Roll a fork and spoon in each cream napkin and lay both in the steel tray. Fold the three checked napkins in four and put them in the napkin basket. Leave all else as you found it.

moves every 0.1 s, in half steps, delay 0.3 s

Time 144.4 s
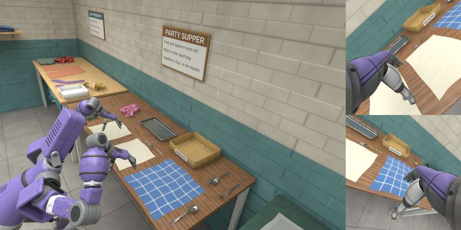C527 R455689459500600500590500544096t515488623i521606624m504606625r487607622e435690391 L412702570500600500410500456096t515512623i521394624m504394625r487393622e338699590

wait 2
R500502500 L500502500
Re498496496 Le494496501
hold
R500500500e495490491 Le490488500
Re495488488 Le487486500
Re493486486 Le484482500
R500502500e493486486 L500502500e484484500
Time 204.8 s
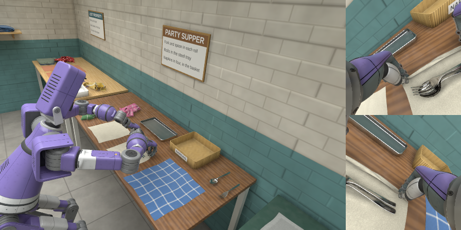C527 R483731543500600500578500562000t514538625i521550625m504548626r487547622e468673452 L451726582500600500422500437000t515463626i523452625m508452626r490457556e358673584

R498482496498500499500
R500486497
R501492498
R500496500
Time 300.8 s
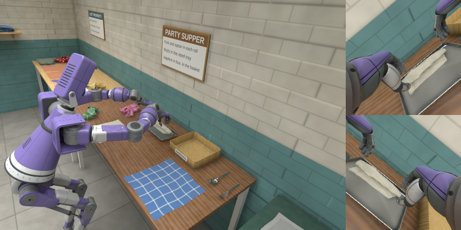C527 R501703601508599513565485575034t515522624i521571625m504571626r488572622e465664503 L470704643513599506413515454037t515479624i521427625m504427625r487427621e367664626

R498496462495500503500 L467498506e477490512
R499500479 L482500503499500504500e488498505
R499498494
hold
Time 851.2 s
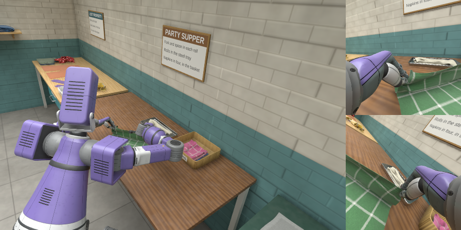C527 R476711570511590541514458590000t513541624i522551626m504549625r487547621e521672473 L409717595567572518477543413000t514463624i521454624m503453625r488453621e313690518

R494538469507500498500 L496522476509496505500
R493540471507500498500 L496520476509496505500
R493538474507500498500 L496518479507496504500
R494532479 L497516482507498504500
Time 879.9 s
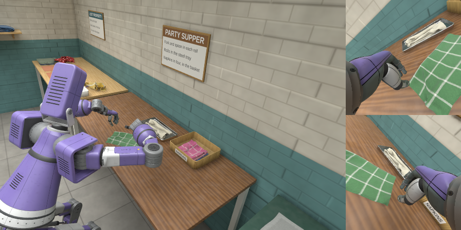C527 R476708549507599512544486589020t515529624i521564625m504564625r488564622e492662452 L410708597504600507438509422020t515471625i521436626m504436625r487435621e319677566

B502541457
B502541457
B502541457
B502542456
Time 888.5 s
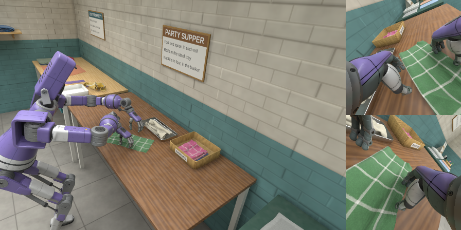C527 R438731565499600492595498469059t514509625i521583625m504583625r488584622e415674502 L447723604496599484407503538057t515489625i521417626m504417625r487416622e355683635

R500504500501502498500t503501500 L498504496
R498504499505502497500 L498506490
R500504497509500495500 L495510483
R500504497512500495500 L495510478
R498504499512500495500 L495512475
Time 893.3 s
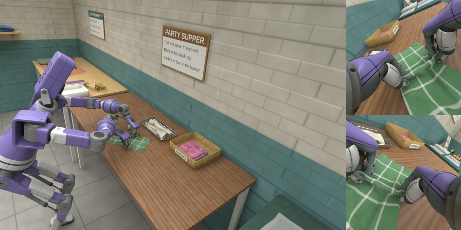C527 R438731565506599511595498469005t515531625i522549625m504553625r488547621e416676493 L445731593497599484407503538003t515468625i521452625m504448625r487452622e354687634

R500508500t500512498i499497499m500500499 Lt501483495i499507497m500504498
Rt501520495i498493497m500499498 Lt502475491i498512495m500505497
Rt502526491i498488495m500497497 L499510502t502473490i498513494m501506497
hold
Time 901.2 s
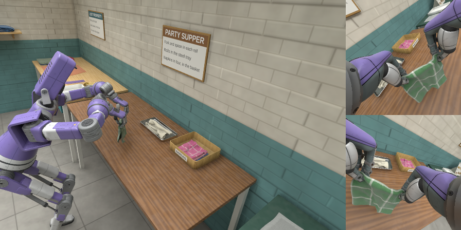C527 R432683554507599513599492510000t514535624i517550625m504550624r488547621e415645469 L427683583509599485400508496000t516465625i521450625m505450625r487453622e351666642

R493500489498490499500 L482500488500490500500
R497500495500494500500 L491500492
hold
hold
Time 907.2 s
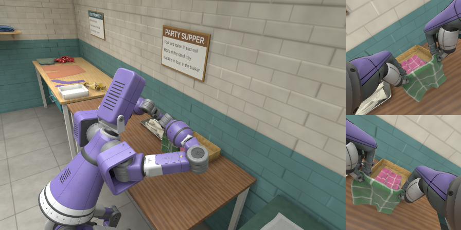C527 R528683519501599516582491556000t515535624i517551625m504550624r488547621e545647431 L510683542515598492414509449000t516464625i521450625m505450625r487453622e425664578

hold
hold
hold
hold
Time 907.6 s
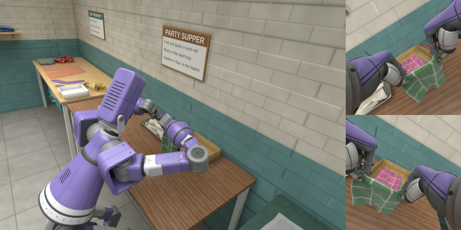C527 R528683519501599516582491556000t515535624i517551625m504550624r488547621e545647431 L510683542515598492414509449000t516464625i521450625m505450625r487453622e425664578

hold
hold
hold
hold
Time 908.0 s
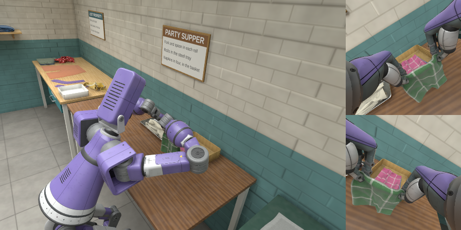C527 R528683519501599516582491556000t515535624i517551625m504550624r488547621e545647431 L510683542515598492414509449000t516464625i521450625m505450625r487453622e425664578

hold
hold
R507502504 L507502504
R517502511 L515502510
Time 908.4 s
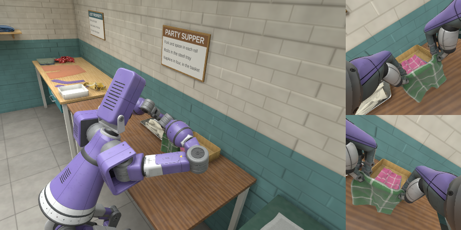C527 R528683519501599516582491556000t515535624i517551625m504550624r488547621e545647431 L510683542515598492414509449000t516464625i521450625m505450625r487453622e425664578

R527506517499500502500 L526506516499500502500
R532508521 L532508521
R536510522499500502500 L536510522499500502500
R538512523 L538512523
R538514523499498502500 L538514523499498502500
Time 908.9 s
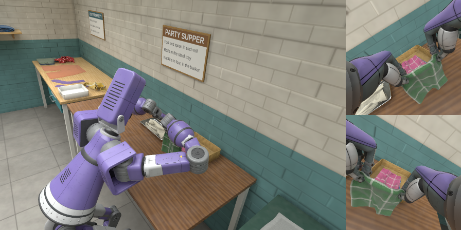C527 R532684521500599515583492556000t515535624i517551625m504550624r488547621e545648432 L514684545514599491414508449000t516464625i521450625m505450625r487453622e427665577

R539516524 L537516525
R537516525499500502500e500502510 L537516525
R534518525 L535516523499500502500
R532518524499500502500 L532518524
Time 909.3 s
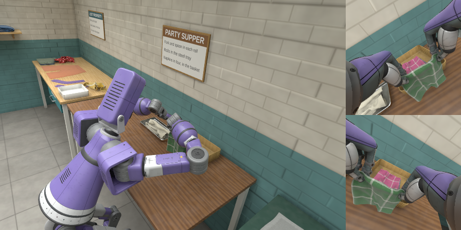C527 R540686526499599514582493557000t515535624i517551625m504550624r488547621e545651434 L522687549513599490414506449000t516464625i521450625m505450625r487453622e432667576

R534522522497500503500 L532522524497500503500
R532524524497500503500 L532526524497500503500
R531528522497500503500 L529528524497500503500e516502493
R531532522497500503500 L529530524497500503500
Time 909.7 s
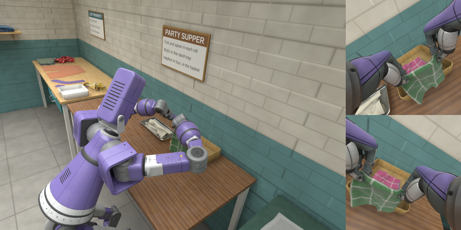C527 R548690531497599513582495557000t515535624i517551625m504550624r488547621e545652438 L529690554512599489414505449000t516464625i521450625m505450625r487453622e436668574

R529530521499500504500 L528530523497498503500
R529532521497500503500 L529532521497500503500
R529530524497500503500 L531530522497500503500
R529532524497500503500m501495498 L531530522497500503500
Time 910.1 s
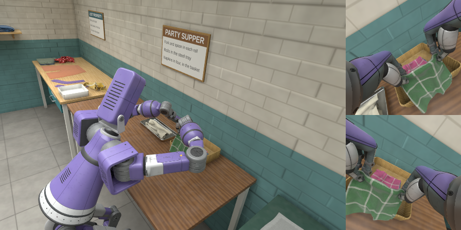C527 R554696536494599510582499557000t515535624i517551625m504550624r488547621e544655442 L535696559509599487414501449000t516464625i521450625m505450625r487453622e440669572

R529532521497500503500 L528532523497500503500
R529530521497500503500 L528532523497500503500
R528532523 L528532523
R528530523499500502500 L528532523499498502500
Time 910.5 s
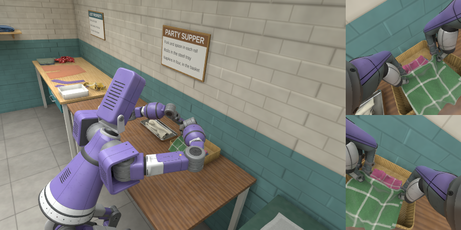C527 R560703541492599508582502557000t515535624i517551625m504550625r488547621e543658447 L541703564506599485414497449000t516464625i521450625m505450625r487453622e445671569

R528532520497500503500 L529532521497500503500
R526530522497500503500 L526530522497500503500
R528532523497500503500 L526530522497500503500
R526532522497500503500 L526532522
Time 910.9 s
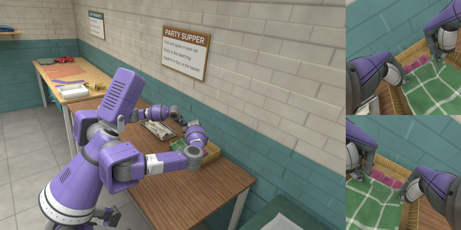C527 R566710545489599506582505557000t515535624i517551625m504550625r488547621e541662454 L547710569504598483415494448000t516464625i521450625m505450625r487453622e450673565

R526532522497500503500 L529532521497500503500
R525528520 L525528520
R523524519499500502500 L523522519499500502500
R519518515499502502500 L519518515499500502500
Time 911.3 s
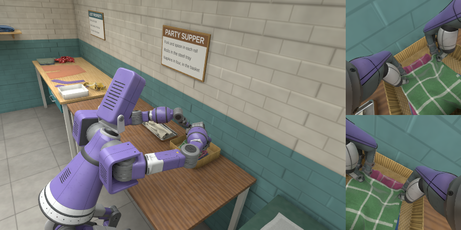C527 R571716550486599504582509557000t515535624i517551625m504550625r488547621e537665462 L553716573501598481414491449000t516464625i521450625m505450625r487453622e458674560

R512512510499500502500 L512512510499500502500
hold
R502502501500500500500 L502502501
hold
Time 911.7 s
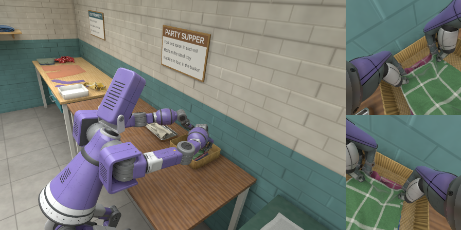C527 R576721553485599503582511556000t515535624i517551625m504550625r488547621e532667469 L557721576499598479415489449000t516464625i521450625m505450625r487453622e465672553

hold
R502500501 L502500501
R502500501501500498500t502515495i503492497m500500499r499505501 L502500504t501483494i499507497m499501498r500495500
R502500504t501502499i503504500m500510500r499514501 L503500503501498498500t499498498i500493500m499491500r500490500
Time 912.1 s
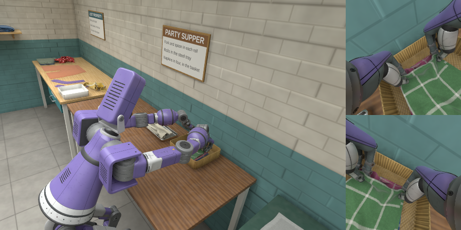C527 R576721554484599503582511556000t515535624i517551625m504550625r488547621e532667470 L557721577499598479415489449000t516464625i521450625m505450625r487453622e465672553

R503502503501500498500t500492500i502515500m500512500r500517500 L503502503t499508499i500485501m500488500r500478502
R503500503501500498500t500490501i502517500m500514501r501512500 L505502504501500498500t499512500i500484500m500486500r500484500
R503500503503500497500t500490501m500510501r501509500 L505500504503500497500m500490500r500492499
R505500504503500497500t500496500i501505500m500505500 L505498504503500497500t500504500m500495500r500498499
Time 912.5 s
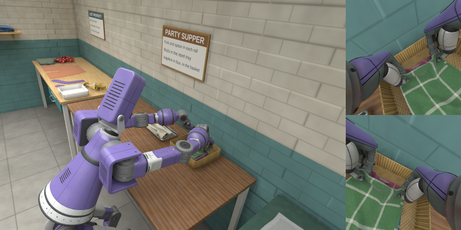C527 R577722554485599504582510557007t515535624i520556625m504558625r487559622e532667470 L558722577500598480415489448006t516464624i521443626m504442625r487441623e466672552

R505500504501500496500t500499500 L503500505503500497500i500499500
R503500505503500497500i500499500 L506500502503500497500
R503500505503500497500 L505500504503500497500
R506500505503500497500 L505500504503500497500
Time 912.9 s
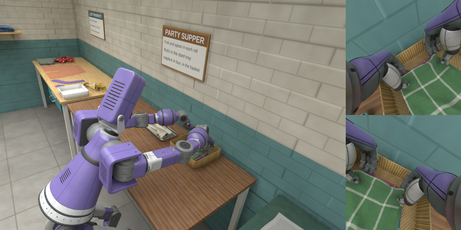C527 R578722555487599505582508557027t515526624i521568625m504567625r488568622e532668470 L559722578502598481415492448026t515474624i521432626m504433625r487433622e466672552

R506498505503500497500 L505498504503500497500
L503500503
hold
hold
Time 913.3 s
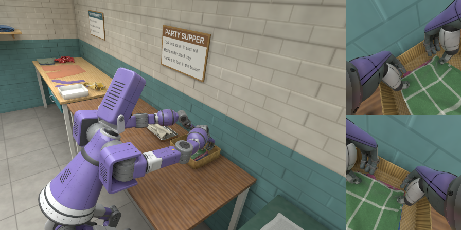C527 R579721556490599507582505557026t515526625i521567626m504567625r488568622e531668471 L560722579504598483415495448026t515474624i521432626m504433625r487432622e466672552

hold
R505498504504500495500 L506496502504500495500
R509496505506500492500 L509494505506500492500
R509492505508500491500e510492488 L508492506508500491500
R506488505508500491500 L506488505508502491500
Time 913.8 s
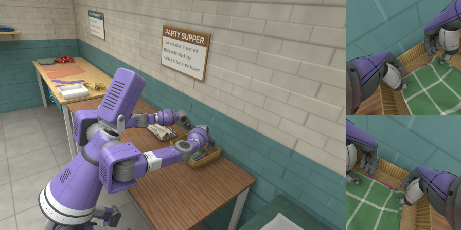C527 R579721556490599507582504557026t515526625i521567626m504567625r488568622e531668470 L560721579505599483415495448026t515474624i521432626m504433625r487432622e466672552

R506480505506500492500 L505480507506502492500
R505476504505500494500 L505474504505500494500
R505468504505500494500 L505468504505500494500
R503466503504500495500 L503466503504500495500
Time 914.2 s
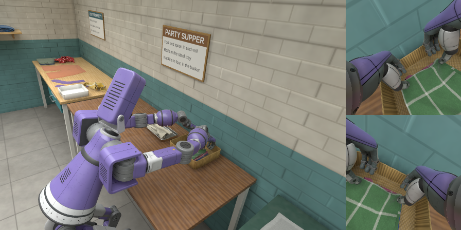C527 R581719557497599512582496557026t515526625i521567626m504567625r488568622e533667468 L562719581511599489414504449026t515474624i521432626m504433625r487432622e463673554

R502476501503500497500 L502476501
R500490500 L500492500501500498500e496492507
hold
hold
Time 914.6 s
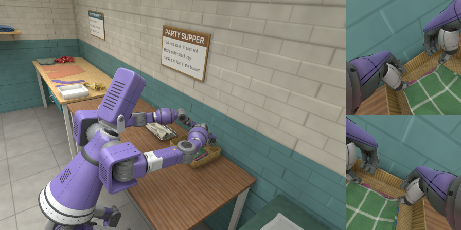C527 R582713558501599515582491557026t515526625i521567626m504567625r488568622e535664466 L563713581515599492414509449026t515474624i521432626m504433625r487432622e462671556

hold
R495488493498496499500 L493488496500498500500
R489474486498492499500 L484472492502496501500
R482456478497488497500 L473456486506496502500
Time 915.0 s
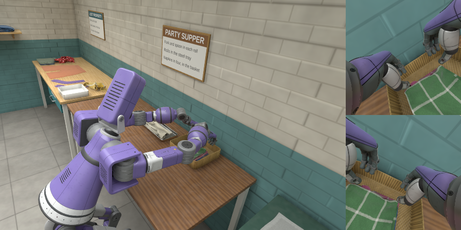C527 R582712558501599516582490557026t515526625i521567626m504567625r488568622e535664466 L563712582515599492414509449026t515474624i521432626m504433625r487432622e462671557

R476450470497484497500 L466450482507494504500
R472452464497484497500 L458454479507494504500
R470464458497484497500e522474441 L454462478506496502500
R468474453497490497500 L448474478503498503500
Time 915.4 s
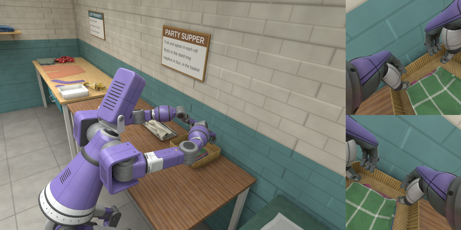C527 R579706555502599514578490562026t515526625i521567626m504567625r488568622e539660459 L559706579515599495416510447026t515474624i521432626m504433625r487432622e456669562

R465480451 L444482477
R463486447498500499500 L441486478500500503500
R463486447498500499500 L439486476e452494528
R464488442 L437488477500500503500
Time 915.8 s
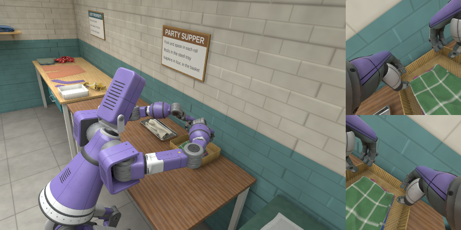C527 R573699546503599513572489569026t515526625i521567626m504567625r488568622e543656446 L549698575513599500417511445026t515474624i521432626m504433625r487432622e447668569

R463490441497498500500e507488444 L434490477500502503500
R463488438e504484444 L432488476502502501500
R461492437497500500500 L429490476
R461494434497500500500 L427492476500500503500
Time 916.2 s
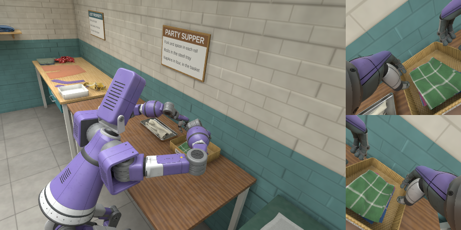C527 R565696534504599512572489569026t515526625i521567626m504567625r488568622e545655434 L536696570512599501417511445026t515474624i521432626m504433625r487432622e436667574

R459492433 L424494476502500504500
R459494430497500500500 L421496474
R459496427e492494437 L418496474
R462498433498500499500e490490440 L425498478500502503500
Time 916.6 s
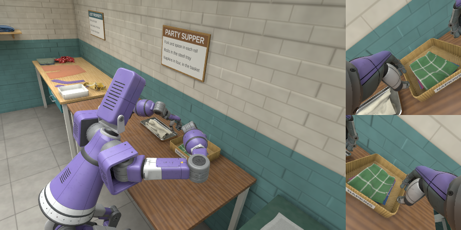C527 R557694521505599511571489569026t515526625i521567626m504567625r488568622e545654421 L521694565512599502417511445026t515474624i521432626m504433625r487432622e424667578

R464498440e489496447 L433500481
R473500454497498500500 L449500484
R481500466 L462500490
R491500482 L481500495
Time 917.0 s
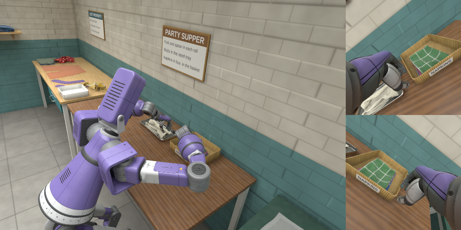C527 R548693506506599510571489569026t515526625i521567626m504567625r488568622e543653408 L504693560511599503416511446026t515474624i521432626m504433625r487432622e411667579

hold
hold
hold
R501496498t500495500i500505500m500505500r500505500 L499496502t500506500i500495499m500494500r500494500e497490500
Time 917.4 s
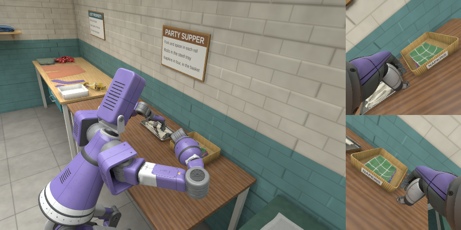C527 R545693500506599509570489570026t515526625i521567626m504567625r488568622e542653404 L497693558511599503416511446026t515474624i521432626m504433625r487432622e407666580

R502492494t500490500i500511500m500511500r500510500 L497492503502500501500t500511500i500489499m500489500r500489500
R504488493t500485500i500515500m500515500r500512500 L495488506t500516500i500484500m500485500r501488500
R505486491498500499500t500483500i500517500m500517500r500514500 L492486506t500517500i500483500m500483500r500486500
R506482489t500483500i500516500m500517500r500516500 L491482508t500516500i500484500m500484500r500484500
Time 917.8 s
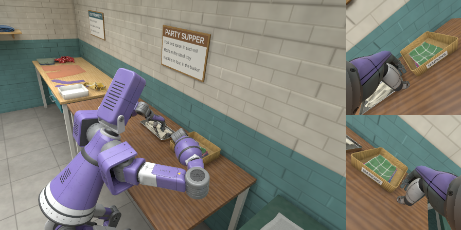C527 R545693500506599509570490570032t515523625i521570626m504570625r488571622e542653404 L497693559510599503416510446032t515477624i521430625m504429625r487429622e407665580

R506480489m500511500r500513500 L491480508502500501500t500511500r500487499
R507480488 L491480508
R507482488498502499500 L491482508
R506484489 L490484510502498501500
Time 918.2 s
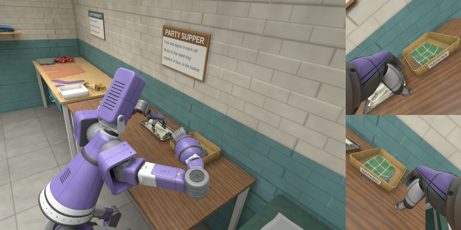C527 R546690498506599509570490570074t515503625i521591626m504592625r488590622e541652402 L496690560510599504416510446074t515497624i521408625m504408625r487410622e405663580

R504486493498500499500 L491486508
R505488494 L495488506
R504492495 L497492503
R503496497 L499496502
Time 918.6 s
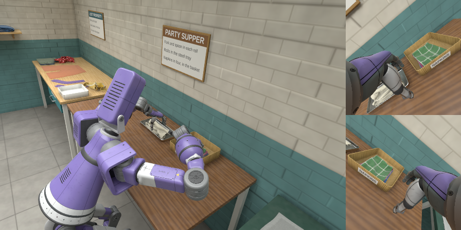C527 R547686495507599508571490570080t515499625i521594626m504594625r488595622e541651400 L494686562509599505417510446080t515501624i521406625m504406625r488405621e404662580

hold
R500500500
hold
B499500500
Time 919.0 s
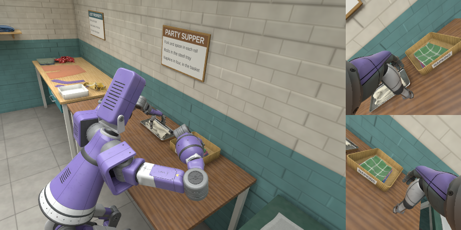C527 R548684494507599507571490570080t515499625i521594626m504594625r488595622e541651399 L493684563509599505417510446080t515501624i521406625m504406625r488405621e404661580

B493500500
B480500500
B466500500
B453500500
B444500500
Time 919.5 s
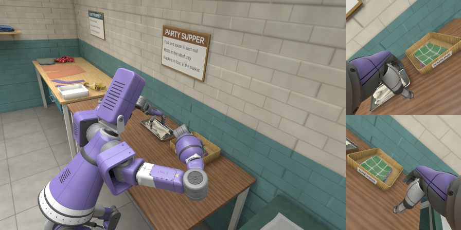C527 R546685493507600507571490570080t515499625i521594626m504594625r488595622e538651397 L491685561508600505417510446080t515501624i521406625m504406625r488405621e401661578

B439500500
B437499501
B439499501
B445500500
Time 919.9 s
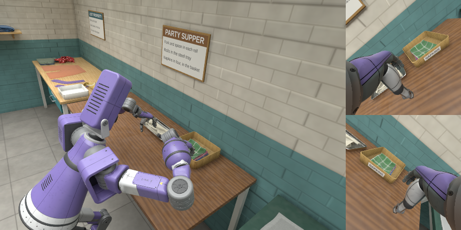C527 R528684479507599507571490570080t515499625i521594626m504594625r488595622e521651384 L473684547509599505417510446080t515501624i521406625m504406625r488405621e384661564

B454500500
B465500500
B479500500
hold
